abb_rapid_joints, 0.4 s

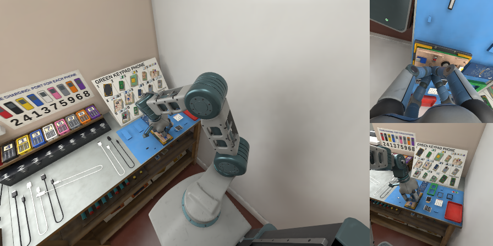R joints 75 -107 21 107 26 52 32, 464 -58 50, 11 -25 -96, 92 -33 20, 3, tips 0 -11 158, 12 0 159, 0 11 159, -11 0 158. Torso joints 480. Base. Camera 4 119 667, 54 -37 -76, -57 -82 0
MoveAbsJ [75.0,-107.1,20.8,106.7,26.2,51.6,32.1], vmax, fine, tool0;
g_MoveTo 3.0;
Set_thumb [0.0,-10.9,158.4];
Set_index [11.7,0.0,159.0];
Set_middle [0.0,11.1,158.6];
Set_ring [-11.5,0.0,158.4];
Set_torso [480.3];
Set_base [0.0,0.0,0.0];

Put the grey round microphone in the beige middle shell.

MoveAbsJ [75.2,-107.1,21.4,107.1,25.6,50.7,32.7], vmax, fine, tool0;
g_MoveTo 0.0;
Set_thumb [0.0,-7.0,156.5];
Set_index [5.7,0.0,156.4];
Set_middle [0.0,7.0,156.4];
Set_ring [-7.4,0.0,156.2];
